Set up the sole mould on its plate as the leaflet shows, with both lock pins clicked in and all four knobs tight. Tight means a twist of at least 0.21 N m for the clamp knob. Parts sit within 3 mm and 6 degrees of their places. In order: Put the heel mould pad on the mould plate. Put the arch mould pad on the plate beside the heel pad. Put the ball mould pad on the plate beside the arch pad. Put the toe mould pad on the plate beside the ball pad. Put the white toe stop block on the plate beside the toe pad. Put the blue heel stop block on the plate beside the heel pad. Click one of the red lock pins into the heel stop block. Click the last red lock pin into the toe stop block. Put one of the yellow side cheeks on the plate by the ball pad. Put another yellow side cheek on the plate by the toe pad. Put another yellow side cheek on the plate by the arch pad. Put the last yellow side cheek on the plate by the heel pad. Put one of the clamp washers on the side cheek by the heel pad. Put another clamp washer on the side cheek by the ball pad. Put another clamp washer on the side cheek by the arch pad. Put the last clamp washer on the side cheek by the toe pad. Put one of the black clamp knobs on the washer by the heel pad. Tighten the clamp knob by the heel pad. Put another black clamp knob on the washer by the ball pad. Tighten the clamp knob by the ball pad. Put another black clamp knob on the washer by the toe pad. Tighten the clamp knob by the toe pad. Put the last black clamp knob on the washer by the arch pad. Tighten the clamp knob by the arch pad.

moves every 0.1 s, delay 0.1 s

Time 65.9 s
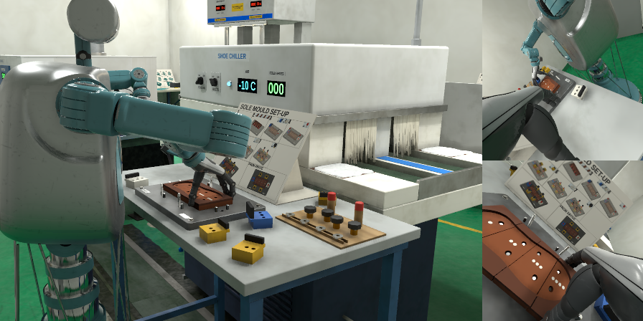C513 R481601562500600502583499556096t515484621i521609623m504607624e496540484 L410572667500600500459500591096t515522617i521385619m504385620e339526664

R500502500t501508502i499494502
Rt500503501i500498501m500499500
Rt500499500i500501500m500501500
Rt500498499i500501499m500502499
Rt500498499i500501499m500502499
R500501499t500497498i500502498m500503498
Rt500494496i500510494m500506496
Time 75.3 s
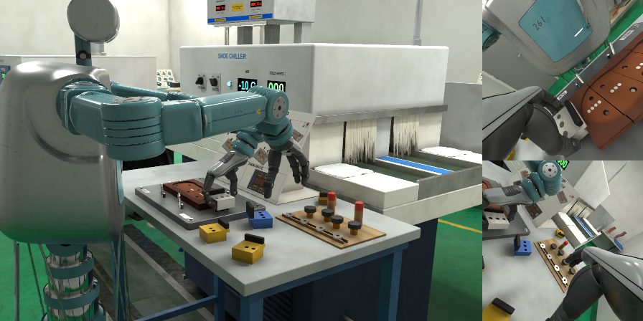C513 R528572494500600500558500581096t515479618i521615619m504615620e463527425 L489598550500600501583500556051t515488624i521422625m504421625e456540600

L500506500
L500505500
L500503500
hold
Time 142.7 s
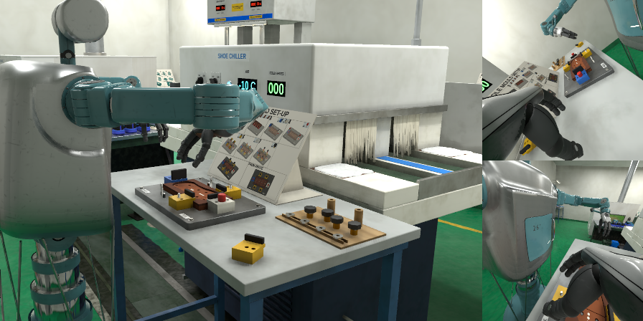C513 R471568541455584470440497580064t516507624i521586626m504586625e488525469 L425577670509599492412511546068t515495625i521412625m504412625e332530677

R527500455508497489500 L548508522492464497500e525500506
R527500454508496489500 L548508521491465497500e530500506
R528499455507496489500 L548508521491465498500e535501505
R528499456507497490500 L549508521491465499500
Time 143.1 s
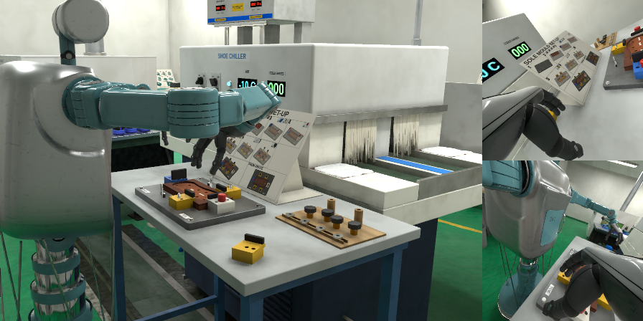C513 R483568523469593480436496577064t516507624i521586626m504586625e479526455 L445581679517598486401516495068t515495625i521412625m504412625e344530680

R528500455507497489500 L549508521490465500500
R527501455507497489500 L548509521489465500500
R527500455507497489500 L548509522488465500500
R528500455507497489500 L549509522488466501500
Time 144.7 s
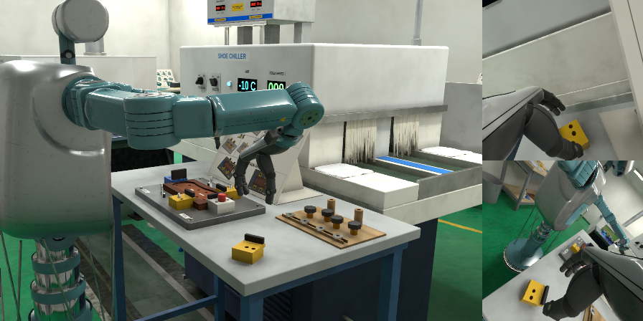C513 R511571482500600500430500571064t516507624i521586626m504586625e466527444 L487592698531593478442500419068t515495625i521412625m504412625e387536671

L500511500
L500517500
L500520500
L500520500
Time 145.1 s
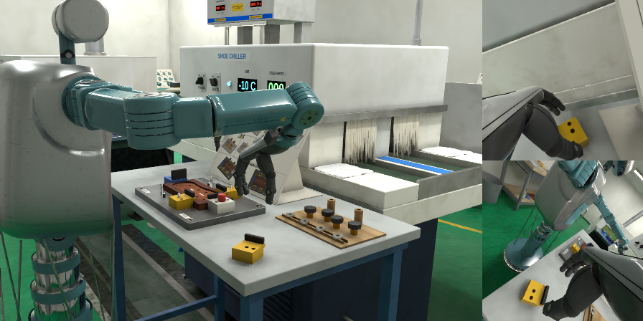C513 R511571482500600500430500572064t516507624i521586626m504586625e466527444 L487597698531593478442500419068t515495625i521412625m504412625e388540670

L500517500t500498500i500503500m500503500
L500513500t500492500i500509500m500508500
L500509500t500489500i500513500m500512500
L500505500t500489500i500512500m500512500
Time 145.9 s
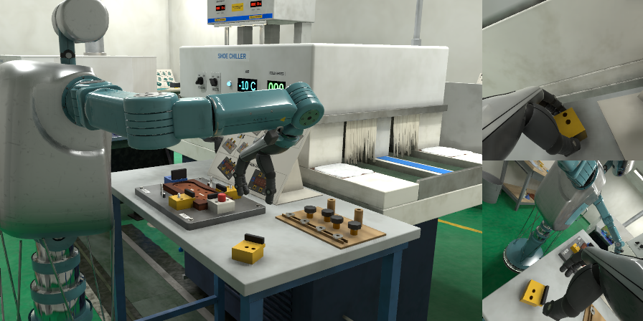C513 R511571482500600500430500572064t516507624i521586626m504586625e466527444 L487604698531593478442500419049t515488625i521424626m504423626e389543669

Lt501486499i499507499m500503499
L500498500t501486498i499509499m500506499
L500489500i500510499
L500477500t501487498
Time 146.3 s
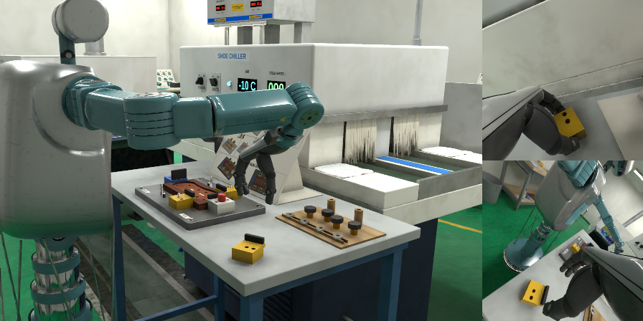C513 R511572482500600500430500572064t516507624i521586626m504586625e466527444 L487603698530593478442500419047t515486624i521424625m504423625e389542670

L500462500e495479507
L498454498500501500500e492475509
L486456491500504500500e478477514
L472466482500509500500e463483518
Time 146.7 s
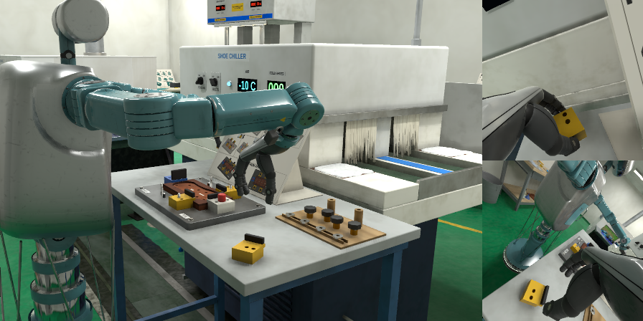C513 R512572482500600500430500572064t516507624i521586626m504586625e466527444 L485586696530593478440500420047t515486624i521424626m504423625e384534674

L461479476500516500500e453489517
L456491472499522500500e452496514
L455497470499525500500e453499510
L455500468499526501500
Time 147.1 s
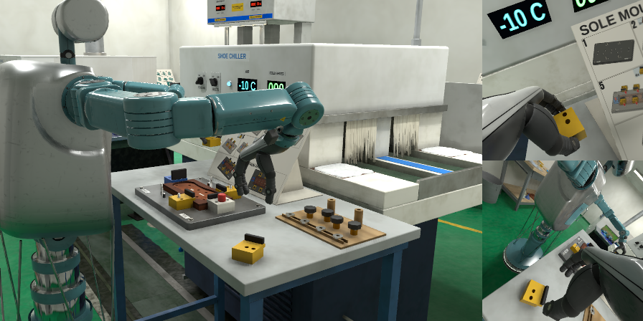C513 R511571482500600500430500572064t516507624i521586626m504586625e466527444 L467581684523593471420501440047t515486624i521424626m504423625e364531679

L460499463499527501500
L465500458499527500500
L473500453500526500500
L480500449500526500500
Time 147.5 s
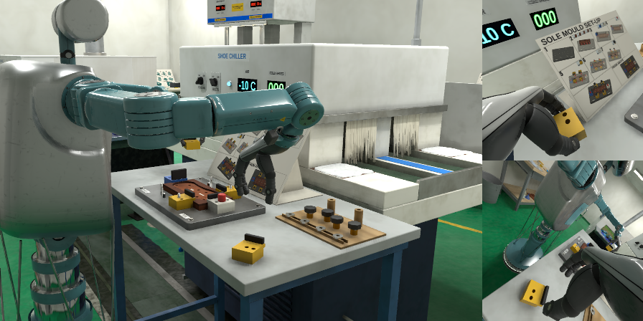C513 R511571482500600500430500572064t516507624i521586626m504586625e466527444 L452581667510593465404501473047t515486624i521424626m504423625e352532680

L488499445499527501500
L493500444499527501500e515501500
L496500443499526500500e522501499
L497500443499526500500e526504498
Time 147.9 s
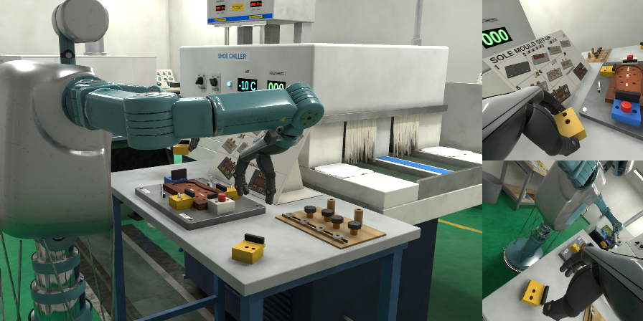C513 R511572482500600500430500572064t516507624i521586626m504586625e466527444 L448581644496593463401500511047t515486624i521424626m504423625e356532680

L496500443499526500500e529504497
L496500443500526500500
L496499443500525500500
L496499443500525500500
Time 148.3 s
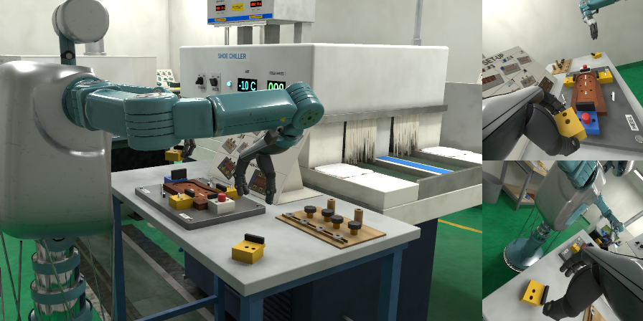C513 R511571482500600500430500572064t516507624i521586626m504586625e466527444 L447581619483593467412500547047t515486624i521424626m504423625e370534678

L496500444500526500500
L496500444499525500500e544504482
L496501444499522500500e543503479
L495502446500518500500e540504477
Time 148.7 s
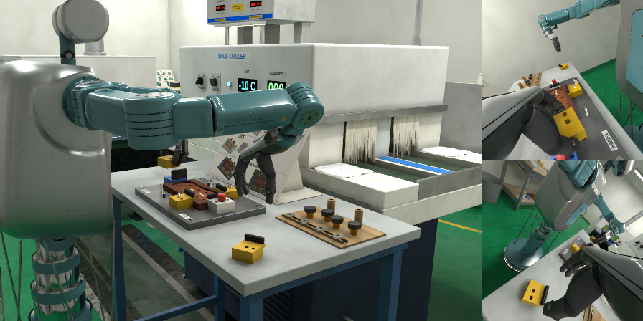C513 R511571482500600500430500572064t516507624i521586626m504586625e466527444 L445581596472593475434500575047t515486624i521424626m504423625e388536671

L496506456500512500500e531505480
L497509469500506500500
L498511484
L499510494
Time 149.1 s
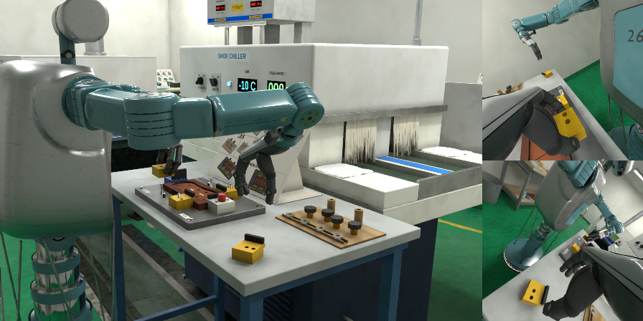C513 R511572482500600500430500572064t516507624i521586626m504586625e466527444 L444585582469593479444500583047t515486624i521424626m504423625e398539665

L500508499
L500505500
hold
hold
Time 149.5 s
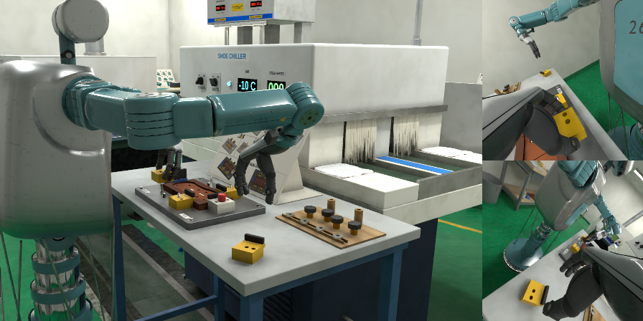C513 R511571482500600500430500572064t516507624i521586626m504586625e466527444 L444587581469593479444500583047t515486624i521424626m504423625e398540665

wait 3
L501501500
L502503499
L501505499
L500506500
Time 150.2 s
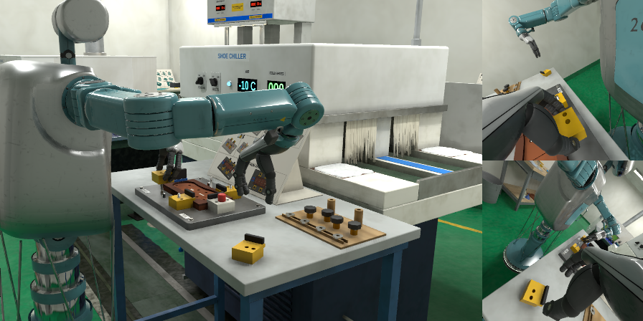C513 R511572482500600500430500572064t516507624i521586626m504586625e466527444 L444588581469593479444500583047t515486624i521424626m504423625e398541664

L500507500
L500509500
L500512500
L500513500
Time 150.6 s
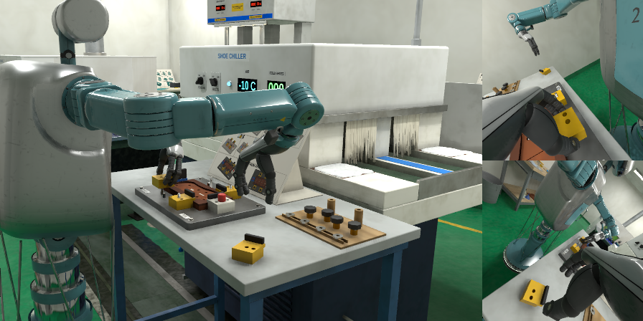C513 R511571482500600500430500572064t516507624i521586626m504586625e466527444 L444593581469593479444500583047t515486624i521424626m504423625e398543664

L500511500
L500509500
L500508500
L500507500
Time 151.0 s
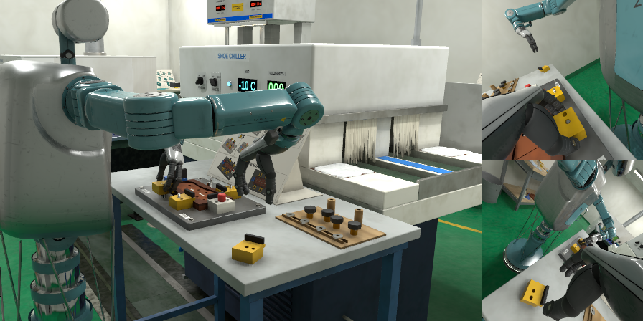C513 R511571482500600500430500572064t516507624i521586626m504586625e466527444 L444597581469593479444500583047t515486624i521424626m504423625e397546663

L500507500
L500506500
L500503500
hold
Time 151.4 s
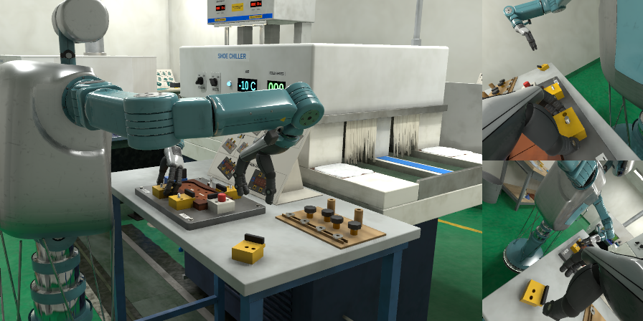C513 R511571482500600500430500572064t516507624i521586626m504586625e466527444 L444599581469593479443500582049t515487624i521423626m504423625e397547663

hold
L500501500t501493500i500505500m500502500
Lt499500500i499500500m500501500
Lt500501500i500499500m500499500
Lt500501500i500498500m500498500
Lt500502500i500498500m500497500
Lt500503500i500497500m500497500
Lt500507500i500491500m500493500
Lt500504500i500492500
Lm500495500
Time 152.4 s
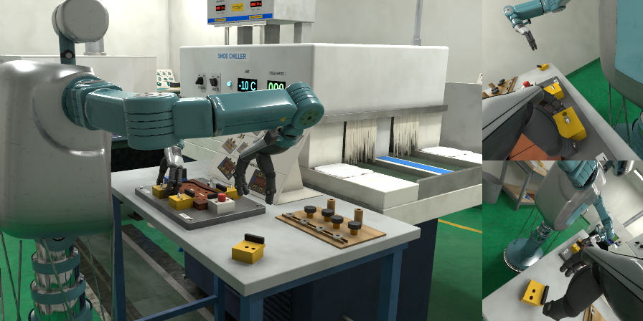C513 R511571482500600500430500572064t516507624i521586626m504586625e466527444 L444600581469593479443500582060t515492624i521417626m504417625e397547663

hold
R499502500500507500500t500498500i500502500m500502500 L500495500e501494502
R499507501500519500500 L500486500e501489503
R498509501500528500500e478507487 L500473500e501485504
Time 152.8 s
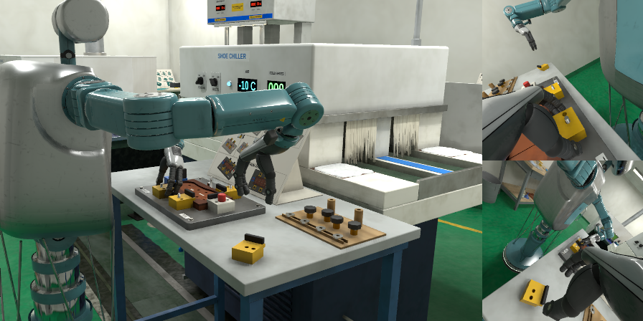C513 R511572482500600500436500577065t516506625i521587626m504587625e464528442 L444598581469593479444500583064t515493624i521413626m504414625e398545664

R498508501500533500500e473509485 L500462500e501480504
R498507501500535500500 L500455500e502476504
R498506501500536500500 L500450501e501474504
R498506501501536500500 L494454508500500499500e494476508
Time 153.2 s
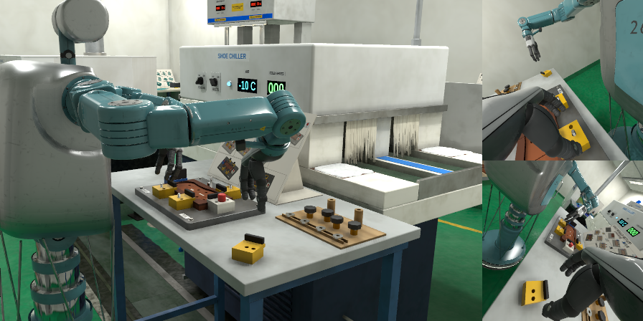C513 R511576483500600499479501598067t515505625i521588626m504588625e452531436 L444582581469593479443500582064t515493624i521413626m504414625e398536665

R499506501501535499500 L485464522501501498500e480481516
R498507501500535499500 L477477534501502496500e466488522
R498506501500535500500 L472488541502503495500
R498506501501536500500 L470496543503504494500
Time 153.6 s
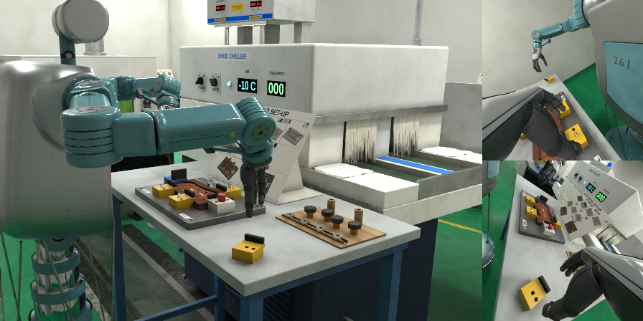C513 R510579483500600499531501595067t516505625i521588626m504588625e439532432 L437568592474595481445502583064t515493624i521413626m504414625e385530673

R499506501501536500500 L471499544503504494500
R498506501500535500500 L471500544503504494500
R498507501500535500500e485491498 L470501544504504495500e447498511
R498507501500536500500e490494499 L470501544504503495500e446496507
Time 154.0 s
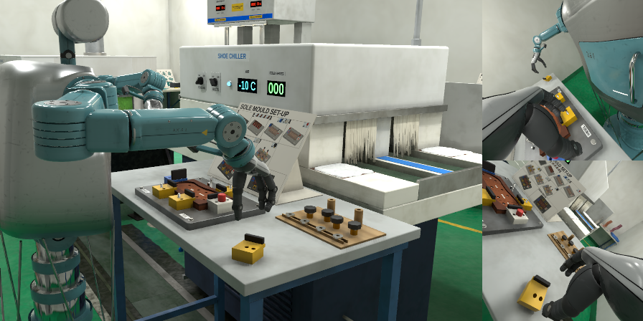C513 R509581483500600499574501567067t516505625i521588626m504588625e431528430 L424567610482597486449503586064t515493624i521413626m504414625e362530679

R499507501500536500500e497498500 L470501544504503495500e447497502
R499506501500536500500e503503500 L471500544504504494500e446498499
R500506501500536499500e510506501 L471500544504504494500e447497495
R500507501500536499500e517506502 L470501544504504495500e451496491
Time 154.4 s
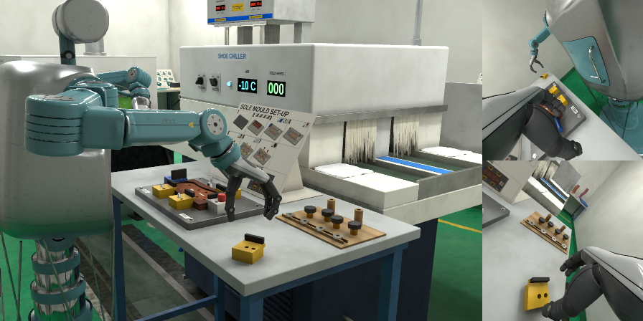C513 R509584484499600500598501522067t516505625i521588626m504588625e432529430 L412567628490599493454502589064t515493624i521413626m504414625e339529679

R500506501500536499500e525505504 L470501544504503495500
R499507501500536500500e531504506 L471501543504503495500
R499508501500536500500 L472502542503503496500
R500510501500529500500 L477506535502502497500
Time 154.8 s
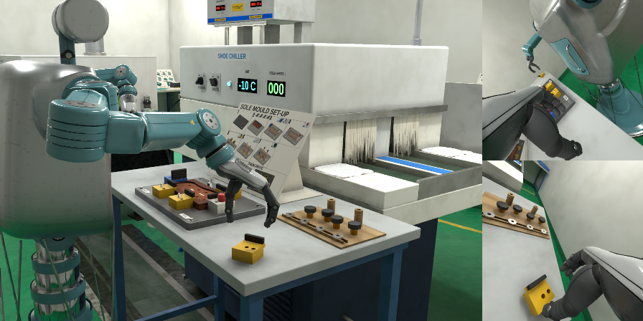C513 R508587484500600500595500470067t516505625i521588626m504588625e444530433 L399568647498600498458501591064t515493624i521413626m504414625e321527673

R500515501500517500500 L484512525
R499514500500507500500 L491512514
R499507500 L497506505501500501500
hold
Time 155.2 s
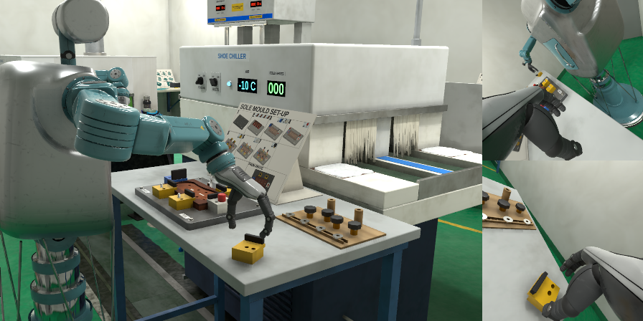C513 R508592485501600500586500449067t516505625i521588626m504588625e450530435 L393572656500600499459501591064t515493624i521413626m504414625e316527670

hold
L500500500
R500503500
R500507500
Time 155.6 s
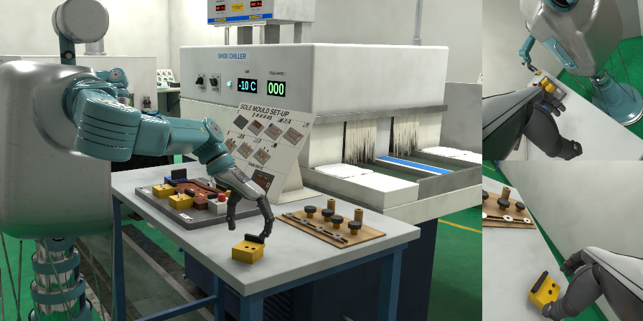C513 R508593485500600500586500450067t516505625i521588626m504588625e450530435 L393572656500600500459500591064t515493624i521413626m504414625e317527670

R499513500
R499518500
R500521499
R500520499
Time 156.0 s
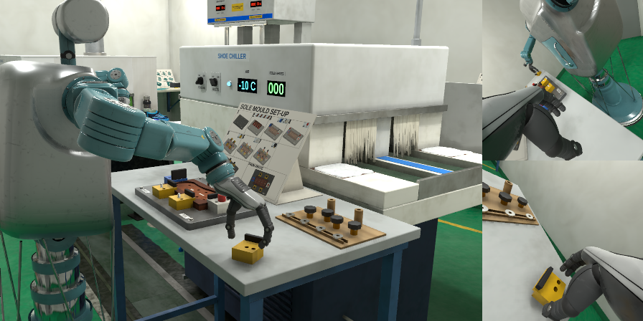C513 R508600485500600500586500450067t516505625i521588626m504588625e452530436 L393572656500600500459500591064t515493624i521413626m504414625e317527670

R500516500t500505500i500496500m500494500
R500511500t500511500i500490500m500489500
R500506500t500512500i500489500m500488500
Rt500511500i500489500m500488500
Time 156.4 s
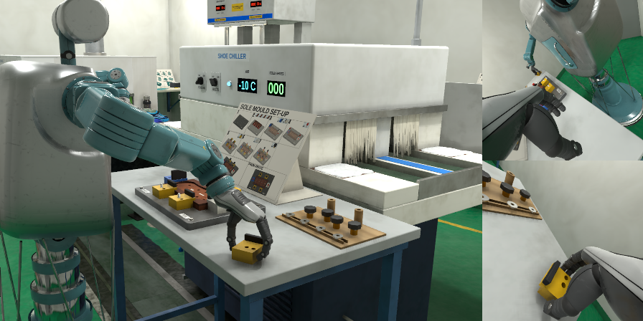C513 R508605484500600500586500450051t516514625i521580626m504579625e454530437 L393572656500600500459500591064t515493624i521413626m504414625e317527670

Rt499505500i500489500m501500500
Rt500503499i500498499m500499499
Rt500509499i500497499m500498499
Rt501514498i500495499m500496499
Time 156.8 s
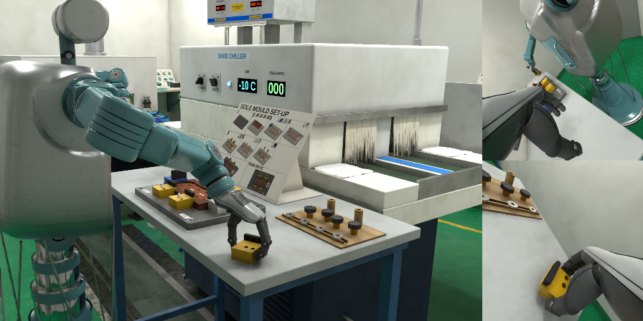C513 R508605485500600500586500450048t515514624i521577625m504578625e454530437 L393572656500600500459500591064t515493624i521413626m504414625e317527670

Rt501513498i500494499
R500494500t501514498i500491499m500494499
R500485500m500493499
R500472501e490503497
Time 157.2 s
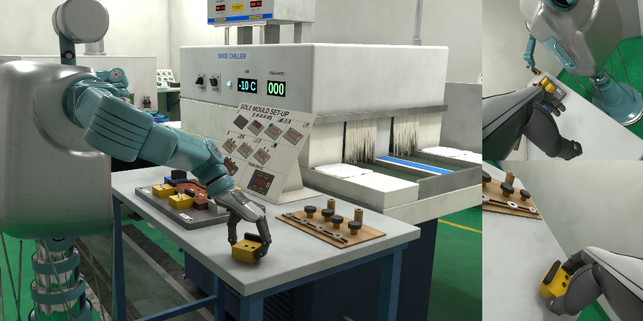C513 R508602485500600500586500450047t516515624i521577625m504578625e453529436 L393572656500600500459500591064t515493624i521413626m504414625e317527670

R500460501
R501459510500496501500
R501466527500490501500
R502477542500481500500
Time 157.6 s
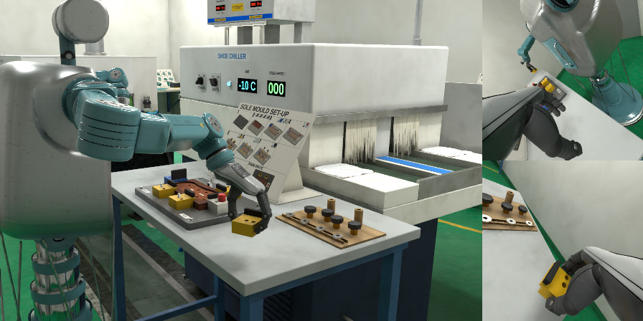C513 R508587490500600500589500455047t516515624i521577625m504577625e452530436 L393571656500600500459500591064t515493624i521413626m504414625e317527670

R502488550500472500500
R502496552500466500500
R502499553500464500500 L500500500
R502500554500464500500
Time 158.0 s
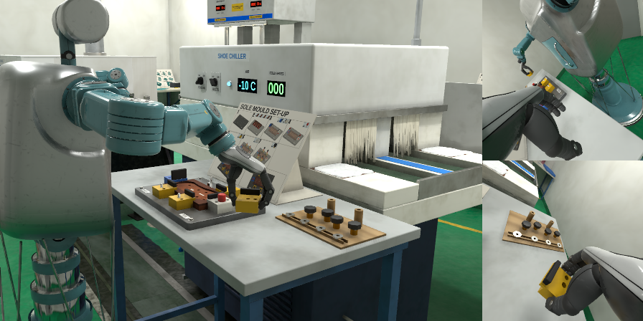C513 R508584511500600499600500500047t516515624i521577625m504577625e462529441 L393572656500600500459500591064t515493624i521413626m504414625e317527670

R502500554501464500500
R502499553501464500500
R502499553501464500500
R501500553501464500500e528496525
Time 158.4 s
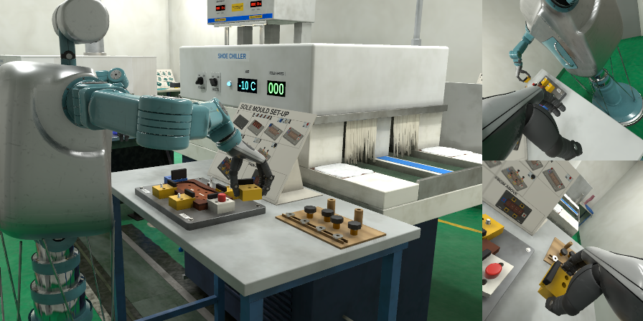C513 R508584534500600499586501550047t516515624i521577625m504577625e473528450 L393572656500600500459500591064t515493624i521413626m504414625e317527670

R499500553501464500500e527495527
R495499552501464499500e527493532
R489500552501464500500
R484499551501464500500
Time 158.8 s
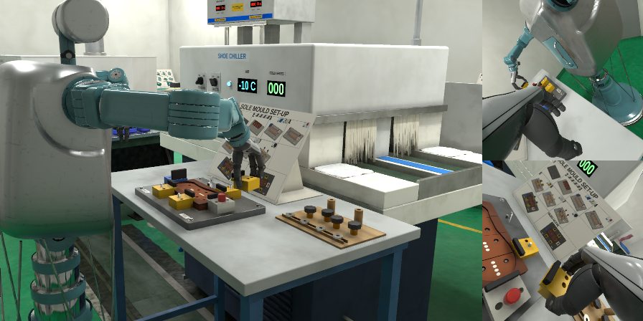C513 R506584556500600499549501587047t516515624i521577625m504577625e485526463 L393572656500600500459500591064t515493624i521413626m504414625e317527670

R479499549501464500500
R476499547501464500500
R474499545501464500500
R472500545500464500500
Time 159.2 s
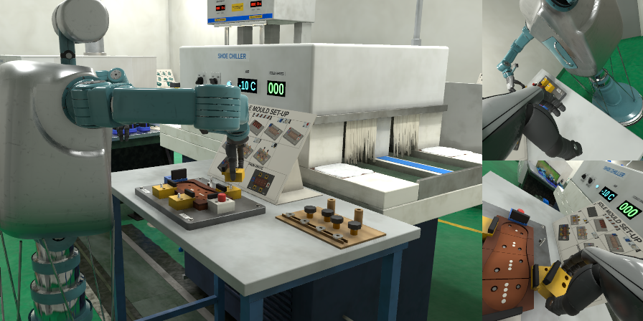C513 R495584576500600500498500600047t516515624i521577625m504577625e494525481 L393572656500600500459500591064t515493624i521413626m504414625e317527670

R472500545500465500500
R472500544500467500500e510504554
R472500543501472500500e505504554
R475501538501480500500e501505547
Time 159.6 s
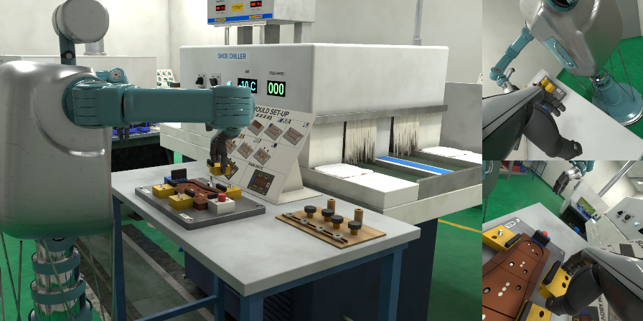C513 R483584595500600499453500588047t516515624i521577625m504577625e497527504 L393572656500600500459500591064t515493624i521413626m504414625e317527670

R481503530501489500500e499505535
R488505519
R495507509
R498506503
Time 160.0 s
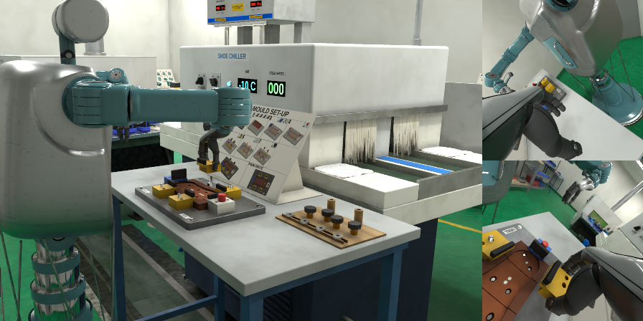C513 R477586604500600500444500583047t516515624i521577625m504577625e497529515 L393572656500600500459500591064t515493624i521413626m504414625e317527670

R499505500
R500503500
R500501500500499500500
hold
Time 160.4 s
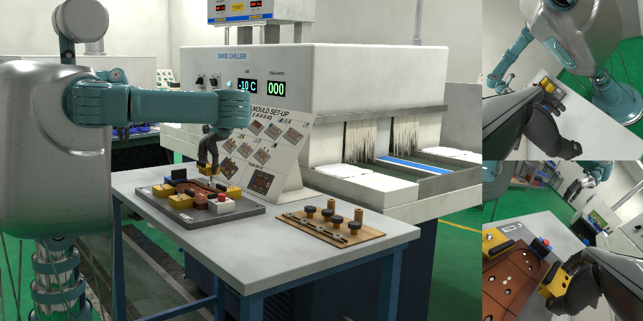C513 R477588604500600500444500583047t516515624i521577625m504577625e497530515 L393572656500600500459500591064t515493624i521413626m504414625e317527670

R500499500500500500500
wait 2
R500501500
R500503501
R500505501499499500500
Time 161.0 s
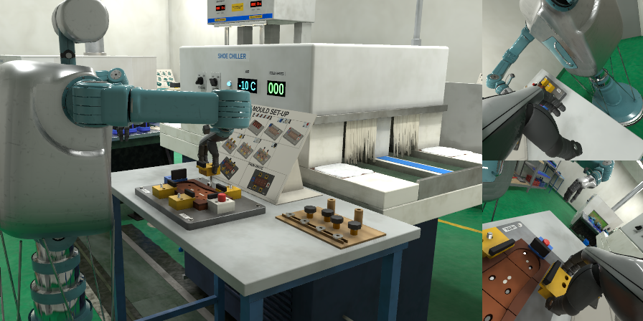C513 R477588604500600500444500583047t516515624i521577625m504577625e497531515 L393572656500600500459500591064t515493624i521413626m504414625e317527670

R500505500
R500507500500500500500
R501509500
R501511500
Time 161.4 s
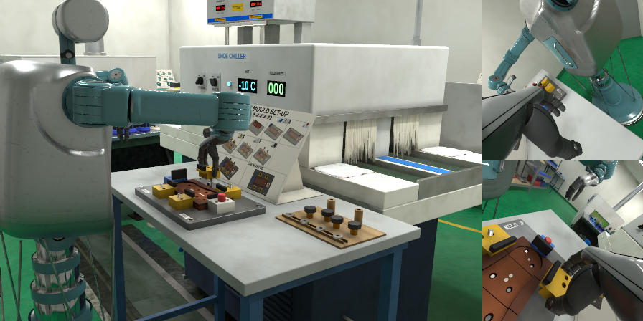C513 R477592604500600500443500582047t516515624i521577625m504577625e496533516 L393572656500600500459500591064t515493624i521413626m504414625e317527670

R500512500
R500512500
R500510500
R500508500
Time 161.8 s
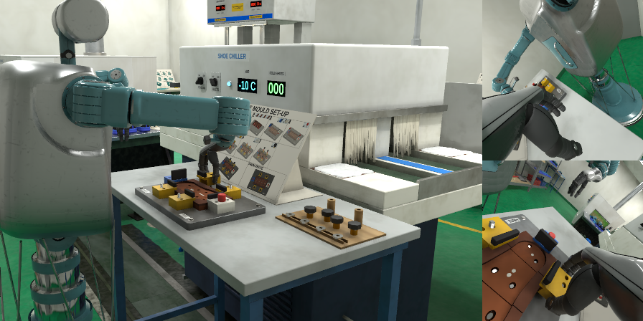C513 R477597604500600500443500582047t516515624i521577625m504577625e496536516 L393572656500600500459500591064t515493624i521413626m504414625e317527670

R500507500
R500506500
R500506500
hold
